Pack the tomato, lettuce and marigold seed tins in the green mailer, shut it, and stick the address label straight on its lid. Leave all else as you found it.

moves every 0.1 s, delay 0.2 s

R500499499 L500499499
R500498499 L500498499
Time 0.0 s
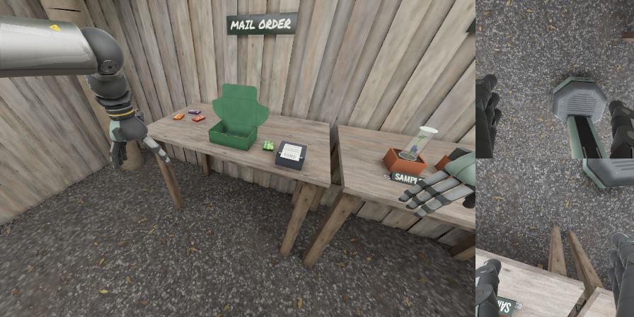C537 R632583315500600499400500497126t500425645i523574647m500574647r477574647e564482282 L428577353500600500600500503126t500576645i523426647m500426647r477426647e402498281 E498537

R500496499e501497501 L500496499e501497502
R500492499e501493501 L500492499e501493502
R500488499e501489502 L500488498e501489502
R500484499e500485502 L500484498e501485502
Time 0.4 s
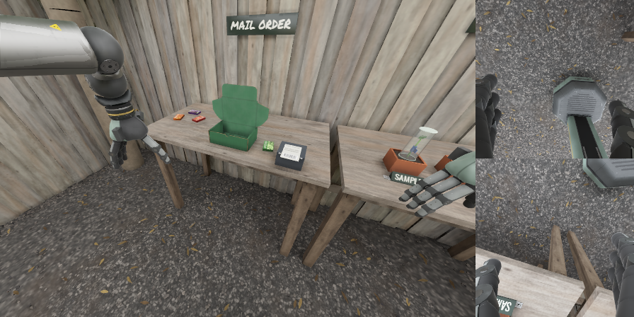C537 R632582315500600499400500497126t500425645i523574647m500574647r477574647e564482282 L428577353500600500600500503126t500576645i523426647m500426647r477426647e402499281 E498537

R500481498e500481502 L500480499e501481502
R499478498e500479501 L500478499e502479502
R499475499e500478499 L499475499e503478501
R500473499e500478498 L499473499e503478501
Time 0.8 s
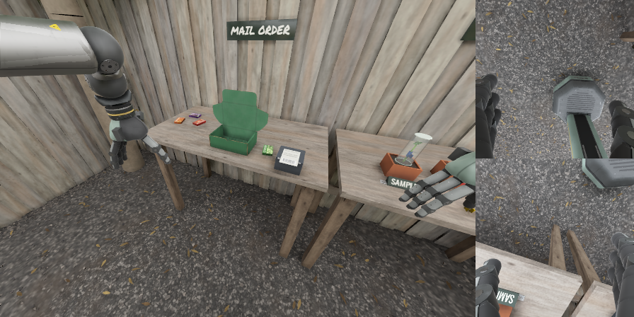C537 R632582315500600499400500497126t500425645i523574647m500574647r477574647e564483282 L428577353500600500600500503126t500576645i523426647m500426647r477426647e402499281 E498537

R500475499e500479499 L500475499e503479501
R500478499e501481501 L501478499e502480502
R500479499e501481502 L500479499e501480502
R500479499e501480501 L500479499e501480502
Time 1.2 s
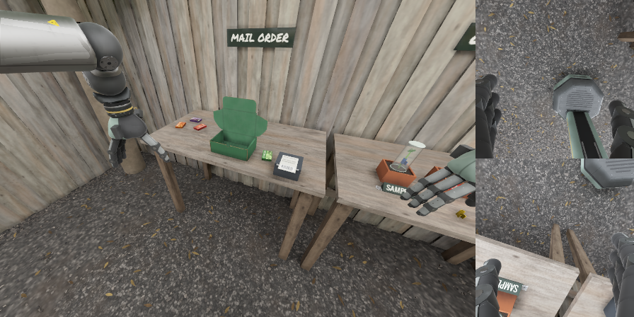C537 R632581315500600499400500497126t500425645i523574647m500574647r477574647e563482282 L428575353500600500600500503126t500576645i523426647m500426647r477426647e403498281 E498537

R500480499e501480501 L500480498e501480502
R500479499e501480501 L500479498e501480502
R500480498e501481502 L500480499e501481502
R500478499e500480501 L500478499e502480502
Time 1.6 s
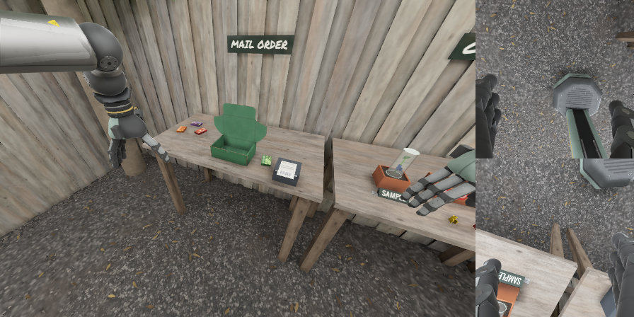C537 R632581315500600499400500497126t500425645i523574647m500574647r477574647e564482281 L428575353500600500600500503126t500576645i523426647m500426647r477426647e403498281 E498537

R500479499e500480501 L500479499e502480502
R500480499e501481502 L500480499e501481502
R500479499e501481501 L500479498e501480502
R500479499e501480501 L500479498e501480502
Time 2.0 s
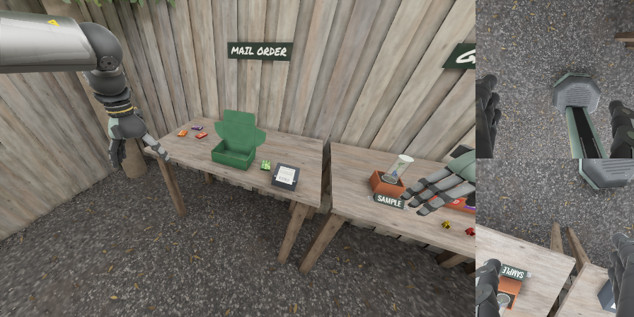C537 R632581315500600499400500497126t500425645i523574647m500574647r477574647e564482281 L428575353500600500600500503126t500576645i523426647m500426647r477426647e403498281 E498537

R500478498e500480501 L500478499e502480502
R499479498e500481501 L500479499e502480502
R499480499e501481501 L500480499e501481502
R500479499e501480501 L500479499e501480502
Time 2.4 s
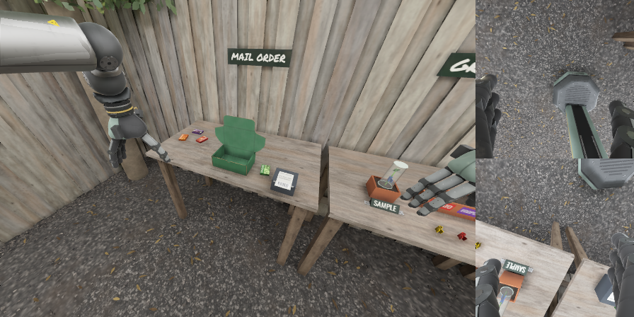C537 R632581315500600499400500497126t500425645i523574647m500574647r477574647e564483282 L428575353500600500600500503126t500576645i523426647m500426647r477426647e403498281 E498537

R500478499e501480501 L499478499e502479502
R500480499e501481502 L500480498e501480502
R500479499e501480502 L500479498e501480502
R500478498e501480501 L500478498e502480502
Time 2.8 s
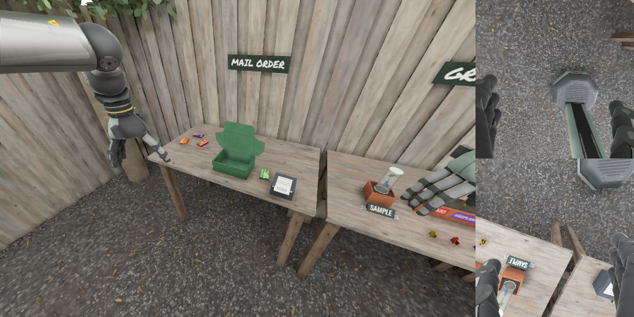C537 R632581315500600499400500497126t500425645i523574647m500574647r477574647e563483281 L428575353500600500600500503126t500576645i523426647m500426647r477426647e403499280 E498537

R500479498e501480501 L500478499e502480502
R500479499e501480501 L500478499e502480502
R500479499e501480501 L500479499e502480502
R500480498e501481501 L500480498e501481502
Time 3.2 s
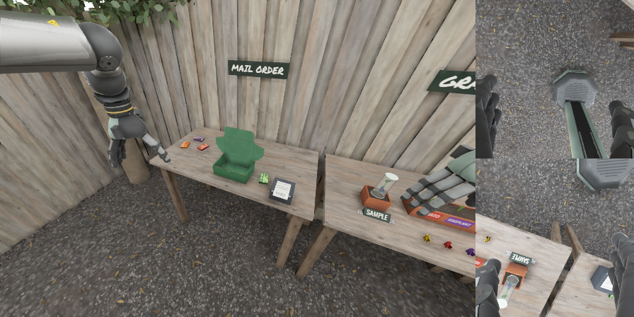C537 R632581315500600499400500497126t500425645i523574647m500574647r477574647e564481281 L428575353500600500600500503126t500576645i523426647m500426647r477426647e403497280 E498537

R500480498e501481501 L500480498e501481502
R500479499e500480502 L500479499e502480503
R499479499e501480502 L500480499e501480503
R500482499e501481503 L500482498e500481503
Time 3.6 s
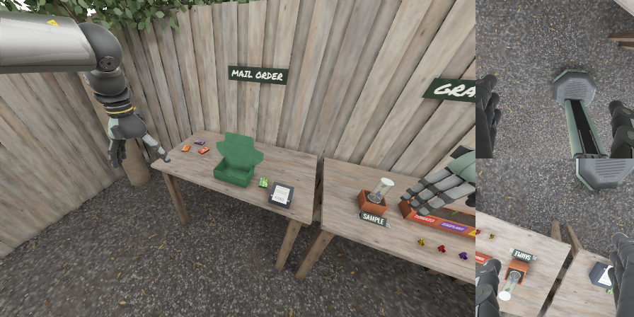C537 R632581315500600499400500497126t500425645i523574647m500574647r477574647e564483281 L428575353500600500600500503126t500576645i523426647m500426647r477426647e403499280 E498537

R500486498e501484504 L499486498e500484503
R500489498e501488503 L499489499e501488503
R500493499e501494501 L500493499e501494503
Le502498502
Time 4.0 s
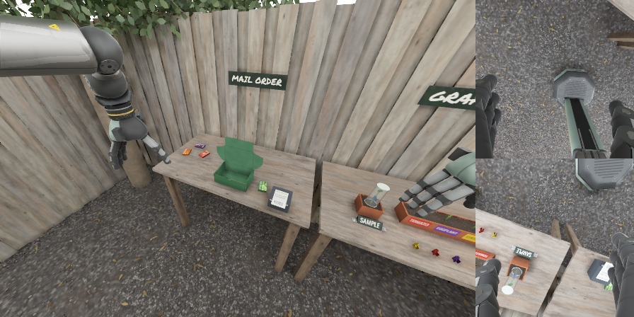C537 R632582315500600499400500497126t500425645i523574647m500574647r477574647e564482282 L428577353500600500600500503126t500576645i523426647m500426647r477426647e402498281 E498537

R500498499
hold
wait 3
B501502499
B503503498
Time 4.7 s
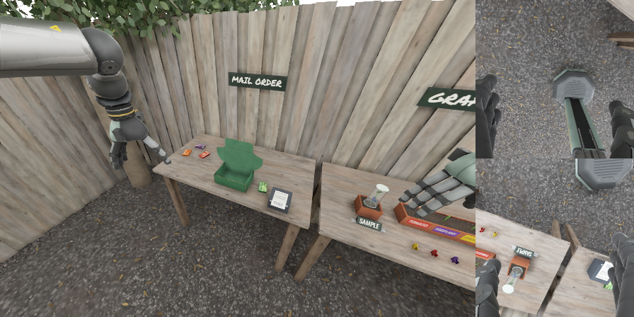C537 R632583315500600499400500497126t500425645i523574647m500574647r477574647e564482282 L428577353500600500600500503126t500576645i523426647m500426647r477426647e402498281 E498537

B504504497
B504505497
B505506496
B506506495
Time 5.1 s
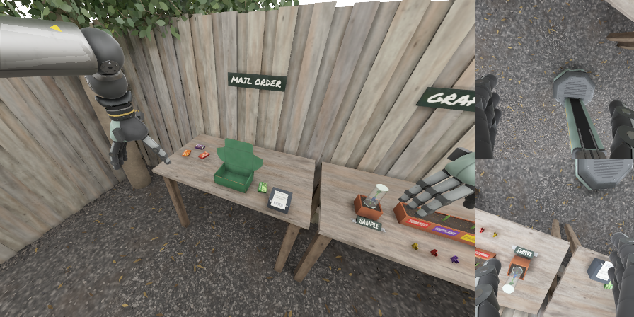C537 R632583315500600499400500497126t500425645i523574647m500574647r477574647e563482283 L428577353500600500600500503126t500576645i523426647m500426647r477426647e402498282 E498537

B506507495
B506508495
B506508495
L499499498 B507507495
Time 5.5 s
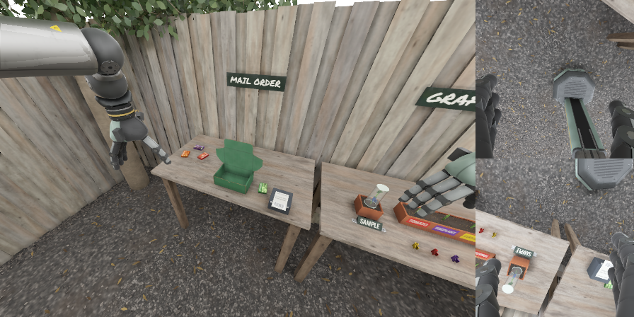C537 R632583315500600499400500497126t500425645i523574647m500574647r477574647e564482282 L428577353500600500600500503126t500576645i523426647m500426647r477426647e402498281 E498537

B507507495
B507507495
B506507495
B505506496
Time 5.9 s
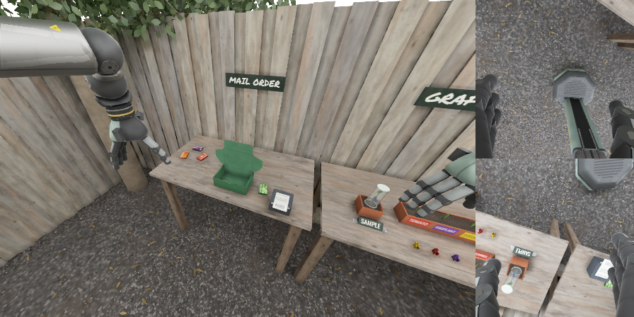C537 R632583315500600499400500497126t500425645i523574647m500574647r477574647e564482282 L428577353500600500600500503126t500576645i523426647m500426647r477426647e402498281 E498537

B504506496
B504505497
B503504497
B502502498
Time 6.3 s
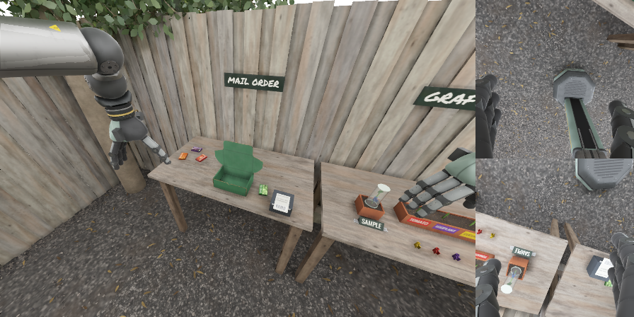C537 R632583314500600499400500497126t500425645i523574647m500574647r477574647e564482282 L428577352500600500600500503126t500576645i523426647m500426647r477426647e402498280 E498537

B501501499
hold
hold
hold
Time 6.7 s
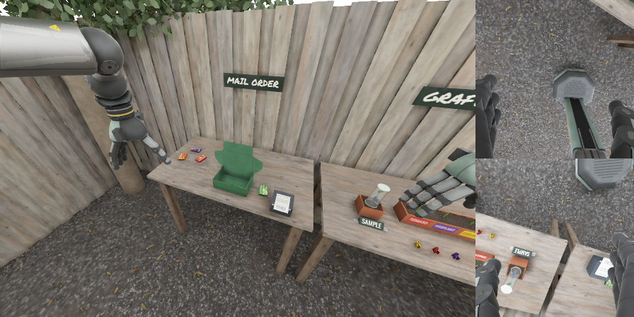C537 R632583315500600499400500497126t500425645i523574647m500574647r477574647e564482282 L428577353500600500600500503126t500576645i523426647m500426647r477426647e402498280 E498537

hold
hold
hold
hold
hold
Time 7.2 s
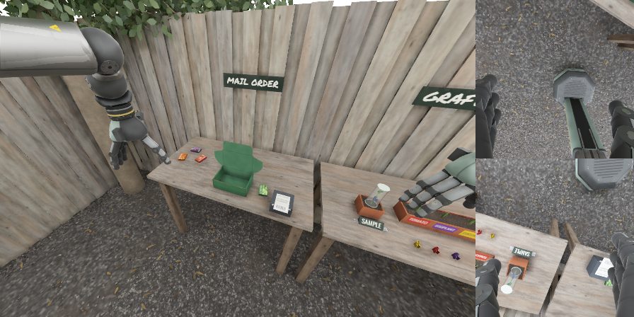C537 R632583315500600499400500497126t500425645i523574647m500574647r477574647e564482282 L428577353500600500600500503126t500576645i523426647m500426647r477426647e402498281 E498537

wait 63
E499505
E494525
E487552
E483570
E484566
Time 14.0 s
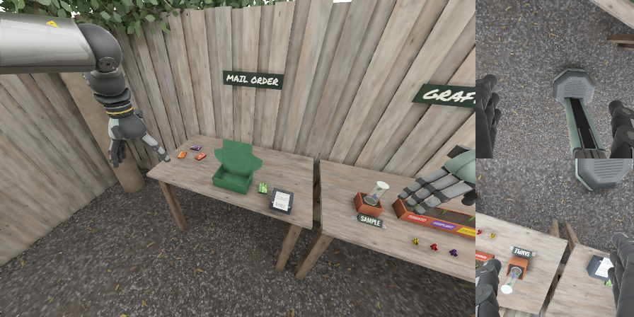C538 R632582316500600499400500497126t500425645i523574647m500574647r477574647e564481283 L427576352500600500600500504126t500576645i523426647m500426647r477426647e402498280 E498538

hold
hold
hold
hold
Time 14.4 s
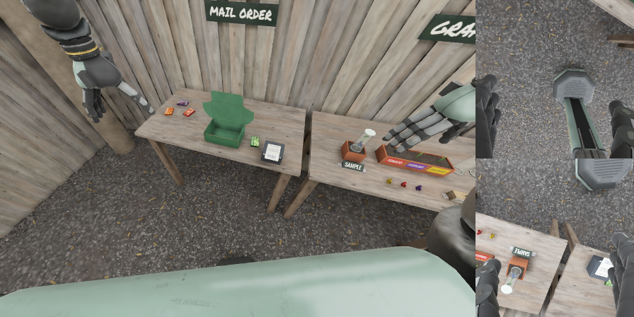C553 R626577327500600499400500490126t500425645i523574647m500574647r477574647e560477290 L420571351500600500599500510126t500576645i523426647m500426647r477426647e399493277 E494553

hold
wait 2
B499498500
B492491500
B483479500
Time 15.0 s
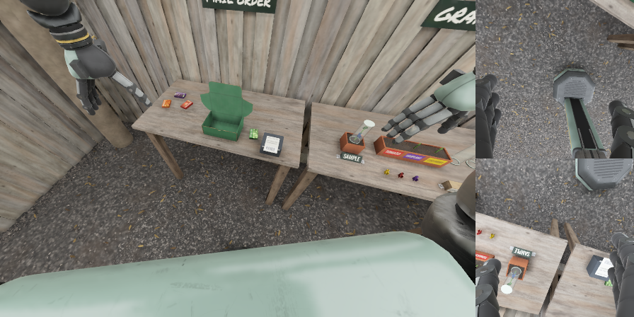C555 R625577328500600499401500490126t500425645i523574647m500574647r477574647e560476290 L419571350500600500599500511126t500576645i523426647m500426647r477426647e399492277 E494555

B474468501
B469462501
B469463500
B476470499
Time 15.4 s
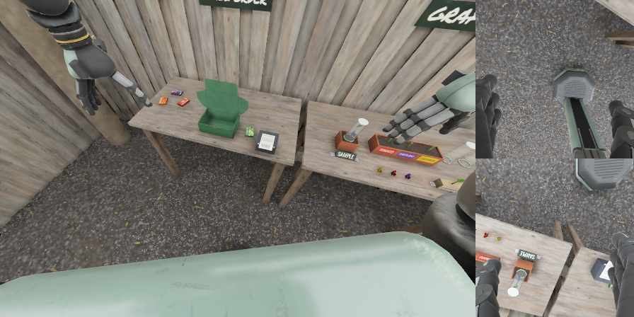C555 R627576327501600499401501490126t500425645i523574647m500574647r477574647e560476290 L420572349500600499599500511126t500576645i523426647m500426647r477426647e399492276 E494555

B485482500
B496494500
B506500499
B513501497
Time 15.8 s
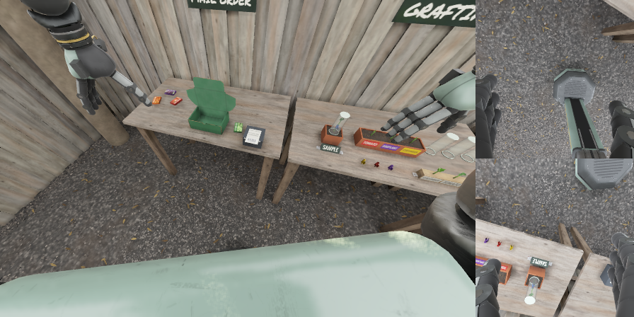C554 R624578329499600500401499490126t500425645i523574647m500574647r477574647e555476294 L418570352499600500599501511126t500576645i523426647m500426647r477426647e394492280 E494555

B518499495
B523496492
B529493490
B534492489
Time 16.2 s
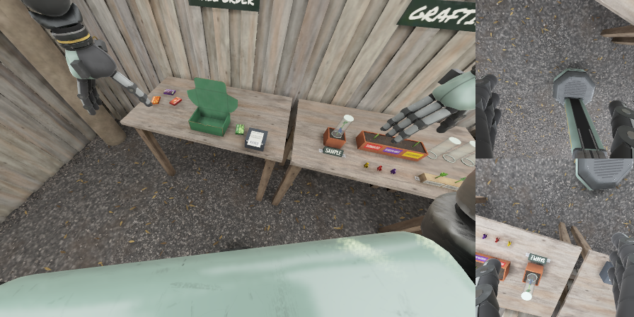C555 R626576328501600499401501490126t500425645i523574647m500574647r477574647e562476289 L419572351500600500599500511126t500576645i523426647m500426647r477426647e401492276 E494555

B539492487
B543492486
B547492485
B550492485
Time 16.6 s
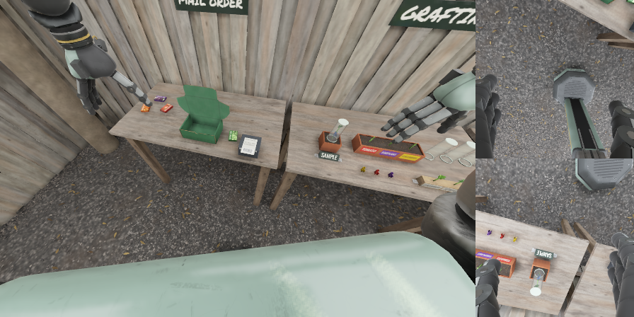C555 R625577329500600500401500490126t500425645i523574647m500574647r477574647e558476290 L419571351499600500599501511126t500576645i523426647m500426647r477426647e397492275 E494555

B552491484
B553490483
B555489482
B555489482
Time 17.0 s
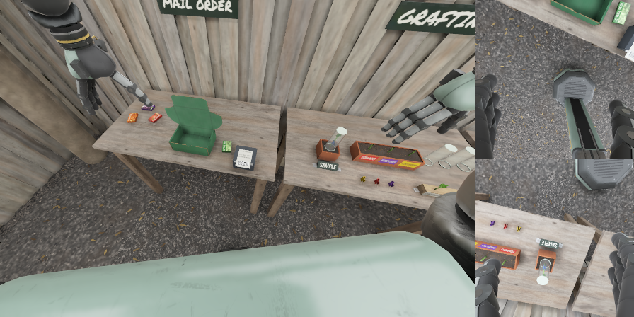C555 R626577328500600499401500490126t500425645i523574647m500574647r477574647e560476288 L419571351500600500599500511126t500576645i523426647m500426647r477426647e399492273 E494555

B554490482
B552490483
B551491484
B548491485
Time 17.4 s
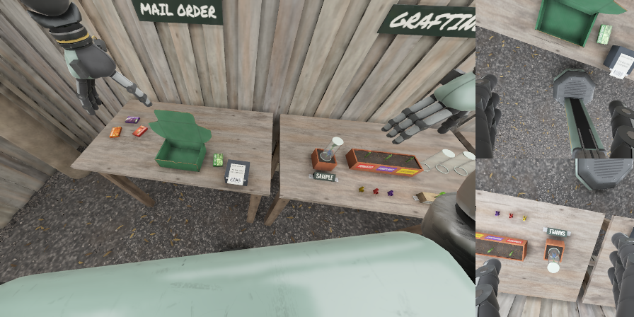C555 R625577328500600499401500490126t500425645i523574647m500574647r477574647e559476287 L419571350500600500599500511126t500576645i523426647m500426647r477426647e398492273 E494555

B544492486
B539493487
B535494488
B529494490
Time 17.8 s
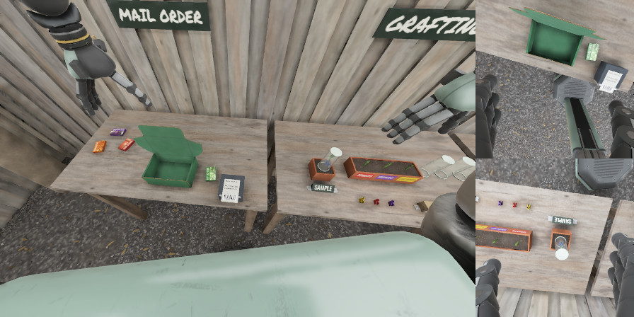C555 R626577327500600499401500490126t500425645i523574647m500574647r477574647e559476287 L419571350500600500599500511126t500576645i523426647m500426647r477426647e398492273 E494555

B524495493
B519497494
B512498496
B505499498
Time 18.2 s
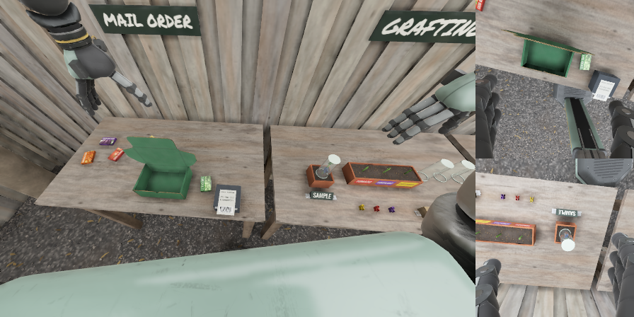C555 R626577327500600499401500490126t500425645i523574647m500574647r477574647e559476288 L419571350500600500599500511126t500576645i523426647m500426647r477426647e398492274 E494555

B501502499
B500508498
B500515496
B501523493
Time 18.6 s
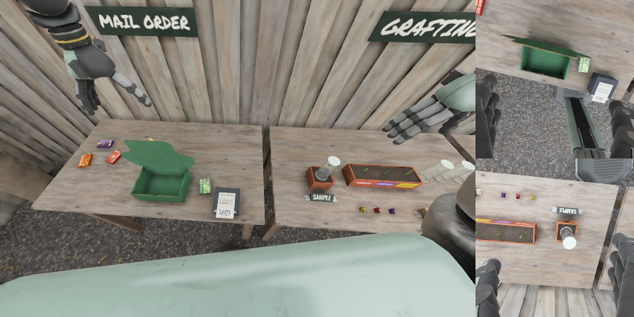C555 R625577327500600499401500490126t500425645i523574647m500574647r477574647e559476290 L419571350499600500599501511126t500576645i523426647m500426647r477426647e398492276 E494555

B502530491
B502537489
B501542487
B501548485
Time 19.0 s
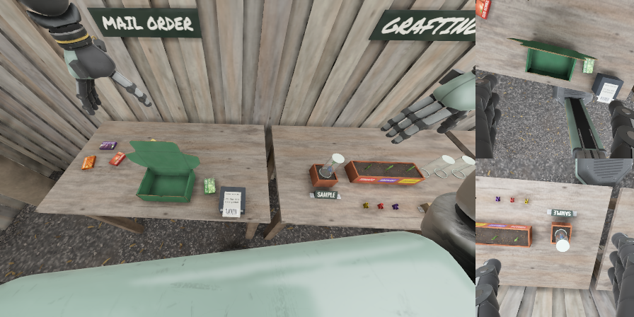C555 R625577328500600499401500490126t500425645i523574647m500574647r477574647e558476291 L418571351499600500599501511126t500576645i523426647m500426647r477426647e397492277 E494555

B502551484
B503557482
B505562479
B504563481
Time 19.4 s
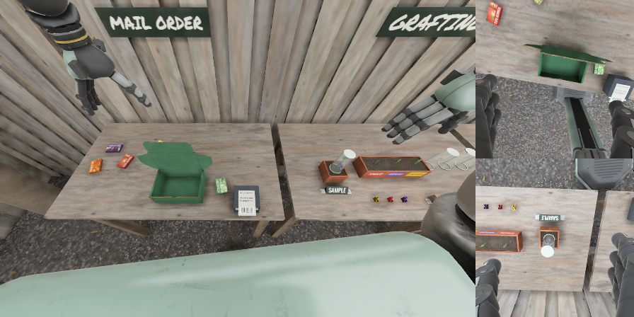C555 R625577327500600499401499490126t500425645i523574647m500574647r477574647e560476290 L418571350499600500599501511126t500576645i523426647m500426647r477426647e399492274 E494555

B503566481
B502568480
B502567479
B502566480
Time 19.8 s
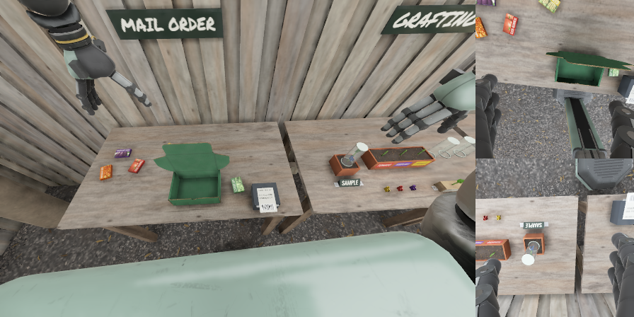C555 R625576328500600499401500490126t500425645i523574647m500574647r477574647e563476291 L419571351500600500599500511126t500576645i523426647m500426647r477426647e402492277 E494555

B502567480
B502566480
B503563480
B505562482
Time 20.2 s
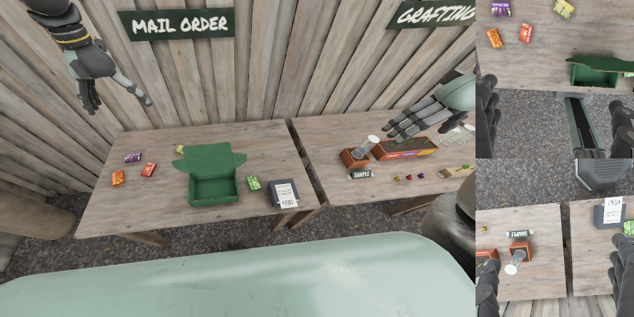C555 R625577328500600499401500490126t500425645i523574647m500574647r477574647e562476291 L419571350500600500599500511126t500576645i523426647m500426647r477426647e401492276 E494555

B506557486
B503553485
B501547484
B500540486
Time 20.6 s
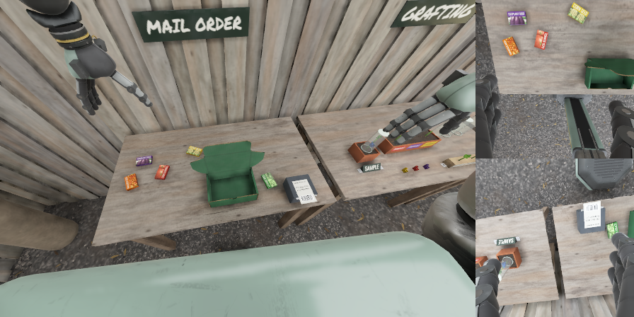C555 R627576327500600500401500490126t500425645i523574647m500574647r477574647e564476291 L420571350500600500599500511126t500576645i523426647m500426647r477426647e403492276 E494555

B500535489
B500529491
B499522493
B499515495
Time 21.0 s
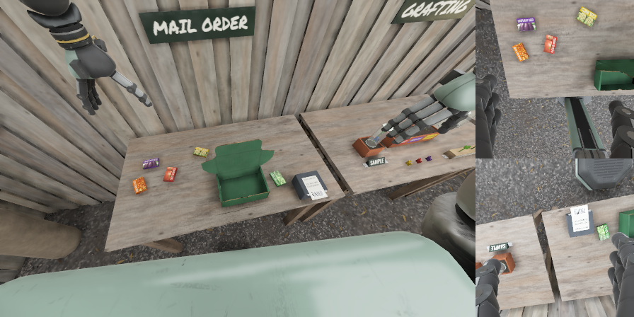C555 R626577328500600499401500490126t500425645i523574647m500574647r477574647e562476291 L419571350500600500599500511126t500576645i523426647m500426647r477426647e401492276 E494555

B500508497
B496503498
B484502497
B471504495
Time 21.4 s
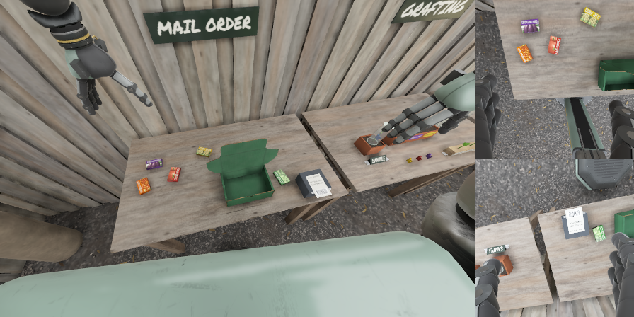C555 R626576328500600499401500490126t500425645i523574647m500574647r477574647e561476291 L420571351500600500599500511126t500576645i523426647m500426647r477426647e400492277 E494555

B466505494
B472504495
hold
hold
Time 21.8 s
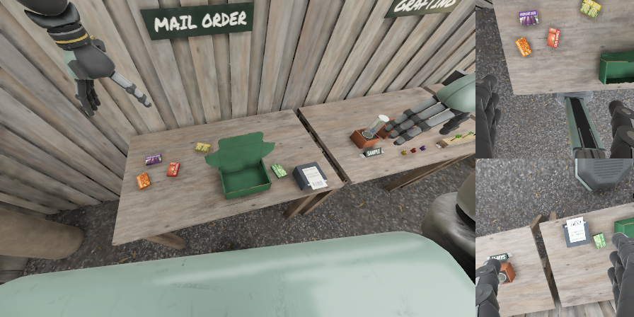C555 R626577327500600499401500490126t500425645i523574647m500574647r477574647e559476291 L419571349500600500599500511126t500576645i523426647m500426647r477426647e397492277 E494555

hold
hold
hold
hold
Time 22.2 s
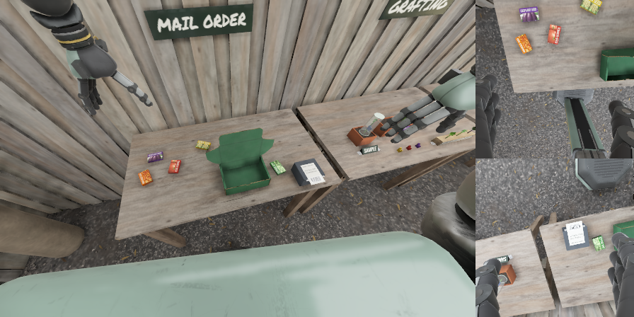C555 R625577329500600499401500490126t500425645i523574647m500574647r477574647e560476291 L419572351500600500599500511126t500576645i523426647m500426647r477426647e399492277 E494555

hold
hold
hold
hold
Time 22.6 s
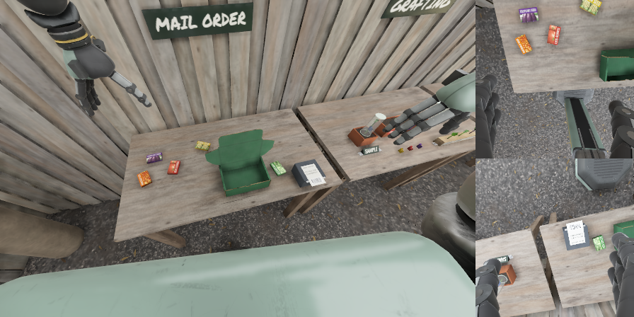C555 R626576327500600500401500490126t500425645i523574647m500574647r477574647e559476291 L419570350500600500599500511126t500576645i523426647m500426647r477426647e398492277 E494555

R508504503491499495500t500501500i500499500m500499500r500499500 L500505505500496500500
R516505497482499489500t500505500i500495500m500495500r500495500 L500508501500493500500t500498500i500502500m500502500r500502500
R520503497474499484500t500508500i500492500m500492500r500492500 L499511499500490500500t500495500i500505500m500505500r500505500
R521501500468500481500t500510500i500490500m500490500r500490500 L499514499500487500500t500492500i500508500m500508500r500508500
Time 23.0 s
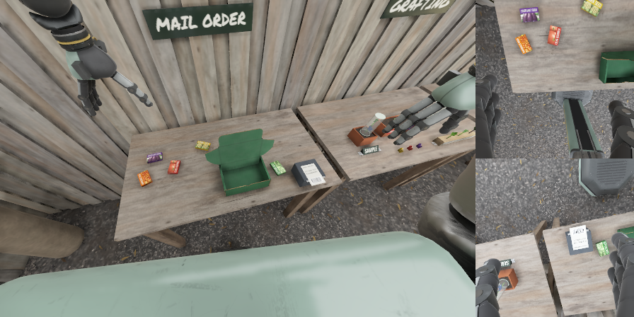C555 R628578327505599490401504489126t500425645i523573647m500573647r477573647e558478293 L419572351500600500599500515126t500576645i523426647m500426647r477426647e398493277 E494555

R520499505464500478500t500510500i500490500m500490500r500490500 L499518502500484500500t500490500i500510500m500510500r500510500
R518497509462500475500t500508500i500489500m500489500r500489500 L499523504500481500500t500490500i500511500m500511500r500511500
R514494510462499475500t500507499i500489499m500489499r500489499 L499525505501479500500t500491500i500511500m500511500r500511500
R511492508463499476500t500506499i500489499m500489499r500489499 L499526504501478500500t500493500i500511500m500511500r500511500
